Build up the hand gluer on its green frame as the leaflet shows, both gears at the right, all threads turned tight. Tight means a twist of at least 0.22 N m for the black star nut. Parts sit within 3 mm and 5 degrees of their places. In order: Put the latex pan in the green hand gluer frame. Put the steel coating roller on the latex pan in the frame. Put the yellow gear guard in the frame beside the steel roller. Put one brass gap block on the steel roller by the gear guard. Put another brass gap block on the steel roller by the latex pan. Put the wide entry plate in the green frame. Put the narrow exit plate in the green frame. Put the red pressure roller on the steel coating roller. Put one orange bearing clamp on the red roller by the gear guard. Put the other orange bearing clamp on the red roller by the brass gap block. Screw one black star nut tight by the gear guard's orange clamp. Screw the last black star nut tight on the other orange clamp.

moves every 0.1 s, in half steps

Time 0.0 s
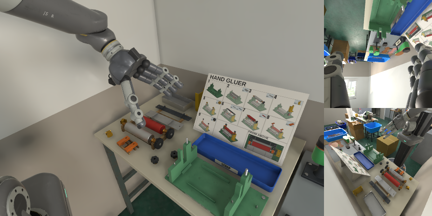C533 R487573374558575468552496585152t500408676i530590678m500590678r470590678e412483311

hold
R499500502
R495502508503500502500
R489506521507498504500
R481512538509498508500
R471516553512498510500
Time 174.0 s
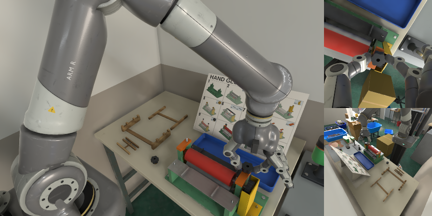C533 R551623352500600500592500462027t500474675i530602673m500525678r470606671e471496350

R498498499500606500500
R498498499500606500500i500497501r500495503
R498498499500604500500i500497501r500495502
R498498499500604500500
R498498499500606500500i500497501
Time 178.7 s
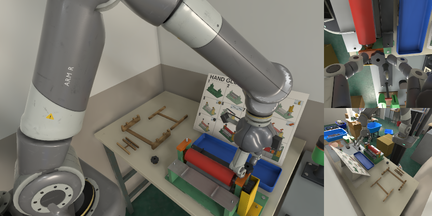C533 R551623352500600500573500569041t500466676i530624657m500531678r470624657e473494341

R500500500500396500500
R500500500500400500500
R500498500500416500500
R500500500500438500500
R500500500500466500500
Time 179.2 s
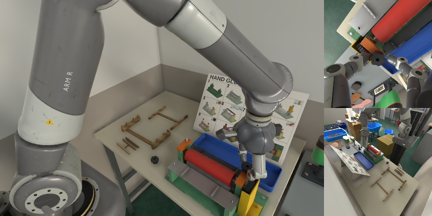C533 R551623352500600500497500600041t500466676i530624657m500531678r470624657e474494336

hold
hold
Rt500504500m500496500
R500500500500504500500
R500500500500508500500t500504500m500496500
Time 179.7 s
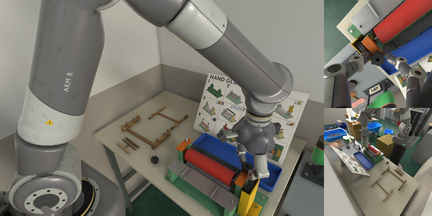C533 R551623352500600500493500600036t500469676i530624657m500529678r470624657e474494335

R500500500500514500500t500504500m500496500
R500500500500534500500t500504500m500496500
R500500500500556500500t500501500m500496500
R500500500500580500500t500503499m500495498r500500501
R500500500500598500500t500511497i500494505m500483494r500496504
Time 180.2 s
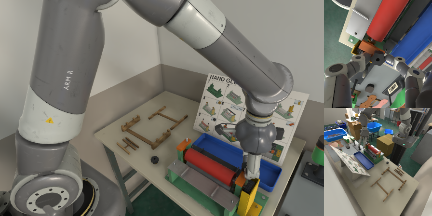C533 R551623352500600500535500593031t500471676i530624657m500526678r470625657e473494338

R500500500500604500500t500519493i500493506m500472488r500493506
R498500499500606500500t500520492i500492506m500470487r500493506
R498498499500606500500t500521492i500492506m500469487r500492506
R500498500500606500500t500520493i500492506r500492506
R500498500500606500500i500492505r500492506e493506533
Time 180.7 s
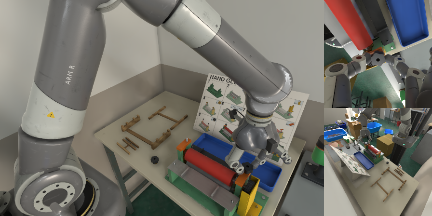C533 R551623352500600500598500519027t500473675i530613666m500524677r470614665e472495345

R498498499500606500500i500492505r500492505
R498498499500604500500i500492505r500492505
R498498499500604500500i500492505r500492505
R498498499500606500500i500492505r500492505
R498498499500606500500i500492504
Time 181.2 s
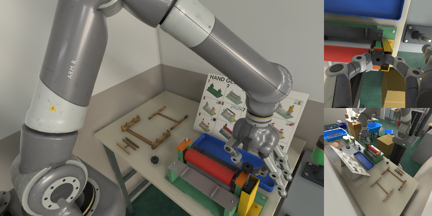C533 R551623351500600500568500426027t500474675i530601673m500524677r470603673e470497354

R497498501500604500500
R497498501500606500500
R497498501500606500500i500498501
R497498501500604500500
R497498501500606500500e491528556
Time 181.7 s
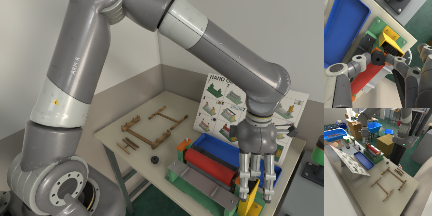C533 R551623351500600500473500404027t500473675i530595676m500524677r470599675e468502365

R497498501500606500500
R497498501500604500500
R497498501500604500500
R497498501500604500500
R499498502500606500500
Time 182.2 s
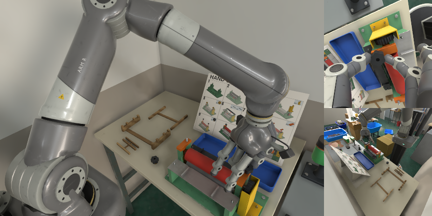C533 R551623351500600500404500472027t500473675i530595676m500524677r470599675e466512381

R499498502500606500500
R499498502500602500500
R499498502500584500500
R500498500500562500500
R500498500500534500500
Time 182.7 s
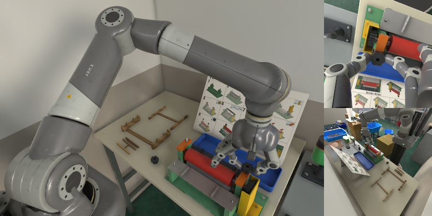C533 R551623351500600500413500550027t500473675i530595676m500524677r470599675e466526393

hold
hold
Rt500515494m500477491
R499500502t500505499m500492498
R499500502500494500500t500499500m500501500
R500500500500484500500t500498500m500502500
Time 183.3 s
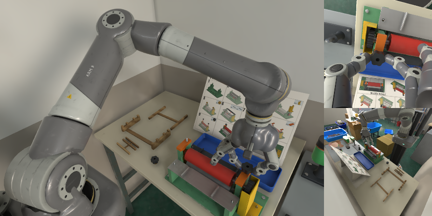C533 R551623352500600500417500556030t500472676i530595676m500525678r470599675e466527394

R500500500500460500500t500497500m500503500
R498500499500436500500t500496500m500504500
R498500499500418500500t500496500i500514492m500505500r500512492
R500500500500406500500i500517491r500519488
R501498498500400500500i500520488r500519487
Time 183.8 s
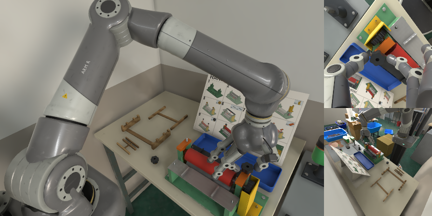C533 R551623352500600500400500496040t500467676i530605671m500531678r470609669e466517385

R500498500500400500500i500516489r500513490
R500498500500400500500i500512490
R500500500500400500500i500508493r500508493
R500500500500400500500
R498500499500400500500i500503498r500505496
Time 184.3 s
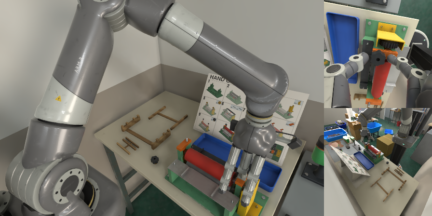C533 R551623352500600500439500421041t500466676i530623658m500531678r470620661e468505371

R500498500500400500500r500503497
R500498500500400500500
R500500500500400500500
R498500499500400500500
R500498500500402500500
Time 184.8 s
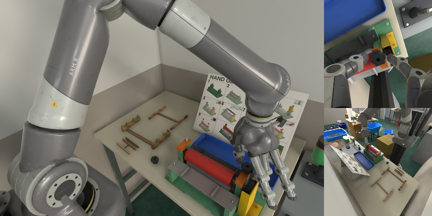C533 R551623351500600500540500408042t500466676i530625657m500531678r470624657e469499358

R500498500500402500500
R500500500500400500500
R500500500502400501500
R500500500502400501500
R500498500500400500500
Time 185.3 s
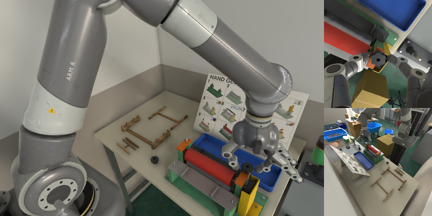C533 R551623352500600500598500481042t500466676i530625657m500531678r470625657e472496348

R498500499500400500500
R498500499500400500500
R500500500500400500500
R500500500500400500500
R500500500500402500500
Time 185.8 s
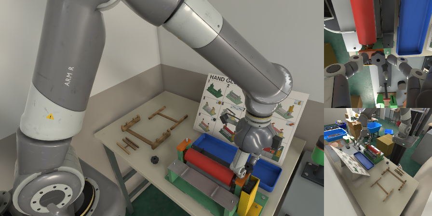C533 R551623352500600500571500570042t500466676i530625657m500531678r470625657e473494341

R500500500500404500500
R501498498500418500500
R501498498500438500500
R500500500500466500500
hold
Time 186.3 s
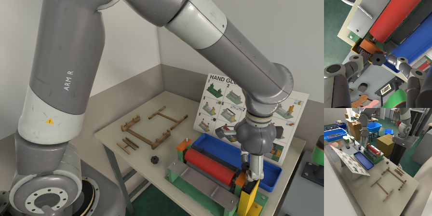C533 R551623351500600500512500599042t500466676i530625657m500531678r470625657e474494336

hold
hold
Rt500505500m500496500
R500500500500502500500
R500500500500506500500t500505500m500496500
R500500500500516500500t500505500m500496500
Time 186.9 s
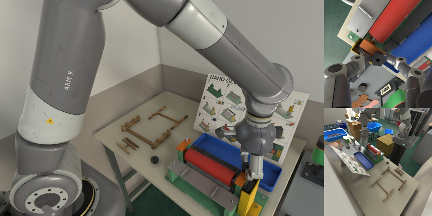C533 R551623351500600500514500599034t500470676i530625657m500528678r470625657e474494336

R500500500500536500500t500505500m500496500
R500500500500556500500t500501500m500499500
R500500500500580500500t500508497i500498502m500488496r500497503
R499500502500598500500t500515494i500495505m500476491r500493506
R499498502500606500500t500520492i500492507m500469487r500493506
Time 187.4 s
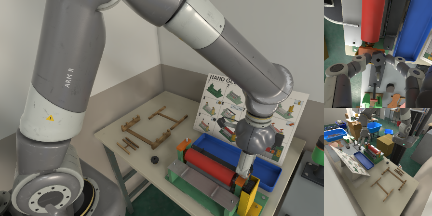C533 R551623351500600500569500572028t500473675i530623659m500525677r470622659e473494340

R500498500500608500500i500492507r500492506
R500498500500608500500t500520492i500492506m500470487r500492506
R500498500500608500500i500492506r500492506
R500498500500608500500i500493505r500492505
R500498500500608500500t500520493i500493505r500492505e489508536
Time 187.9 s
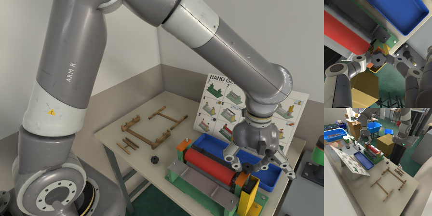C533 R551624352500600500597500477027t500474675i530611668m500525677r470610668e472496348

R498498499500608500500r500492505
R498498499500606500500i500498501r500492505
R498498499500606500500
R498498499500608500500
R498498499500608500500i500498501
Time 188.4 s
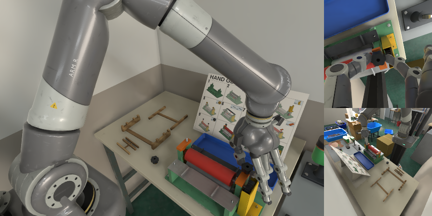C533 R551624352500600500529500404027t500474675i530607671m500525677r470600674e469499358

R498498499500604500500i500496502
R498498499500590500500
R497498501500574500500i500496502
R497498501500556500500i500496502
R497498501499544502500
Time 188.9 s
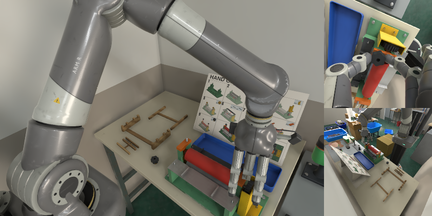C533 R551624351500600500452500412027t500474675i530601674m500525677r470600675e468503368

R497498501499540502500i500496502
R497498501500540500500
R497498501500540500500
R497498501500540500500i500498501
R497498501500540500500
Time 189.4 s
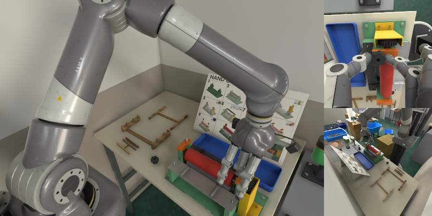C533 R551624351500600500422500437027t500474675i530598675m500525677r470600675e467507374

R497496501500540500500
R497498501500540500500
R497498501500540500500
R497498501500540500500
R497498501500542500500
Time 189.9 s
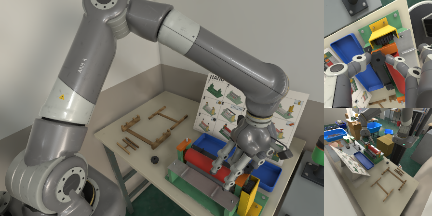C533 R551624351500600500405500467027t500474675i530597676m500525677r470600675e466512380

R497498501500542500500
R497498501502542501500
R498498499502542501500
R498498499500540500500
R497498501500532500500
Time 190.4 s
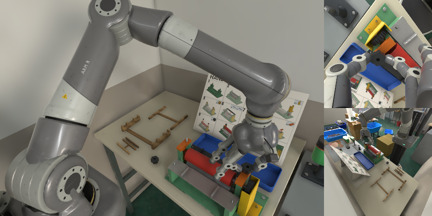C533 R551623352500600500400500509028t500473676i530597676m500525677r470600675e466517386

R497498501500522500500
R498498496500516500500
R498498496500514500500
R496498495499514502500
R497498493499516502500
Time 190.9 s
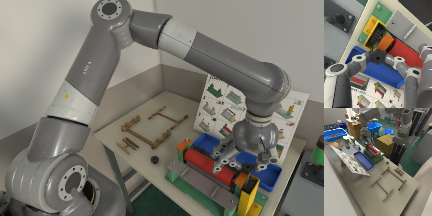C533 R551623352500600500403500524027t500473676i530597676m500524677r470600675e466520388

R497498493500528500500
R495498492498538499500
R495498492497542501500
R496500495500540500500
R498500496500524500500
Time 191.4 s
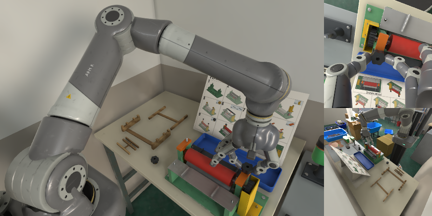C533 R551623352500600500414500551027t500473676i530597676m500524677r470600675e466525392

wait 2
R497500498500502500500t500516494i500499500m500478492
Rt500506498m500492498
Rt500499500i500501500m500501500
Rt500498500i500501500m500502500
R498500499t500497500m500503500
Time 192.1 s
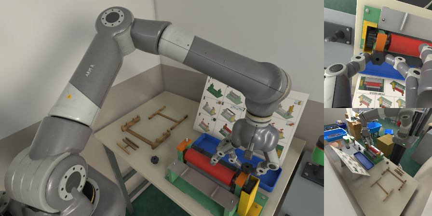C533 R551623352500600500417500556032t500471676i530597676m500526677r470600675e466526393

Rt500497500m500504500
Rt500491499i500513492m500509500r500512493
Rt500492500i500520487m500507501r500515491
Rt500495500i500520487r500514491
Ri500515489r500509493
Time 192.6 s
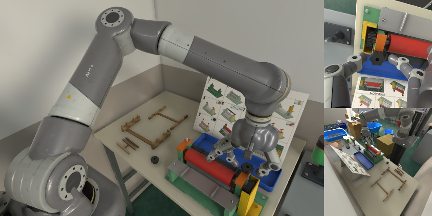C533 R551623352500600500418500557048t500463676i530614665m500534678r470613667e466526393

Ri500510493m500501500r500506495
Ri500506495r500505496
R500498500r500506495
R500490500i500502498
R500478500r500505496
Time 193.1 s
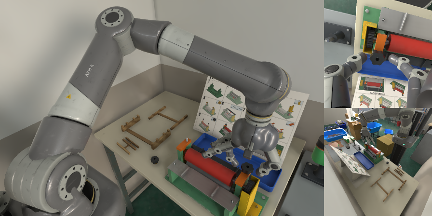C533 R551622352500600500417500556049t500462676i530624658m500535678r470618663e465525393

R502462501500490500500r500505496
R504450505501478498500
R506444516502460494500r500504496
R509444530501446491500
R509458546499438490500r500502498
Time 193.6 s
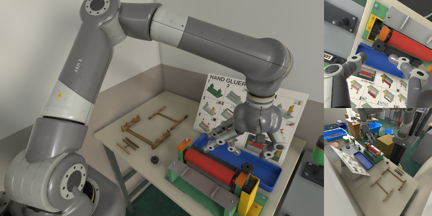C533 R553609355504600501405504531049t500462676i530624657m500535678r470623658e460515387

R508476555500438488500
R503488559499438487500
R496496559499438487500
R490502560499438487500
R486504560499438487500
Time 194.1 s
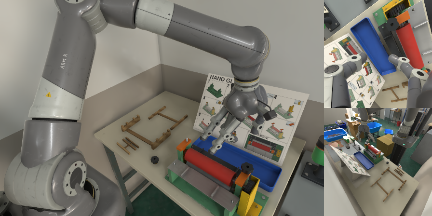C533 R553606371514599505405515471049t500462676i530625657m500535678r470625657e450507381

R480504558497438486500
R473504557497438486500
R467506555496438488500
R464506553493438488500
R458504551492438490500
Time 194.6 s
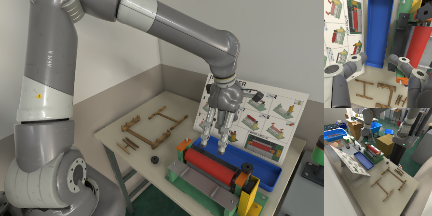C533 R545608387520597512442522422049t500462676i530625657m500535678r470625657e442499374

R451504547492438490500
R445504546492438490500
R440506542491438492500
R436506537491438492500
R431504534492438495500
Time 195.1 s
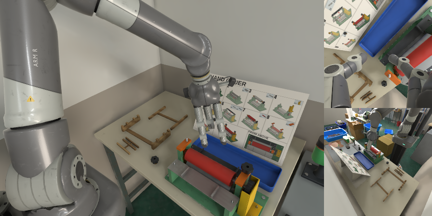C533 R530609399521596516499516401049t500462676i530624657m500535678r470625657e435492362

R425504528490438496500
R423504524489438495500
R421506520489438495500
R417506516489438495500
R414506509489438498500
